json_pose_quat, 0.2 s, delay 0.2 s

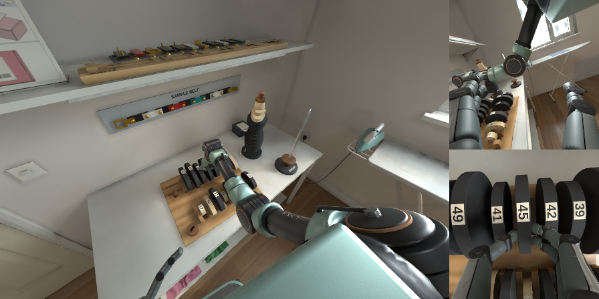R 668 -191 117, 34 5 -94, 14 -99 0, 19, tips 0 -18 146, 12 18 147, -12 18 147. L 196 18 309, 15 -99 6, -90 -16 -40, 126, tips 0 75 145, 12 -74 147, -12 -74 147. Base. Head -26 43. Camera 127 -36 784, 66 -32 -68, -44 -90 0
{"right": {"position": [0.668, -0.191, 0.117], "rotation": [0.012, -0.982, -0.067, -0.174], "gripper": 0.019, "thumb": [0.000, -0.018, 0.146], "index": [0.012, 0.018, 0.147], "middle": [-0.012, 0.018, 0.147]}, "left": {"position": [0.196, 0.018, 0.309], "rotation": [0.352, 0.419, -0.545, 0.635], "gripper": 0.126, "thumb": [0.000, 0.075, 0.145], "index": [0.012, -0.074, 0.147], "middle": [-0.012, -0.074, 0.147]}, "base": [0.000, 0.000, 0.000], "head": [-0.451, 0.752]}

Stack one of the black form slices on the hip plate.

{"right": {"position": [0.668, -0.190, 0.123], "gripper": 0.001, "thumb": [0.000, 0.008, 0.133], "index": [0.012, -0.002, 0.138], "middle": [-0.012, 0.000, 0.138]}}
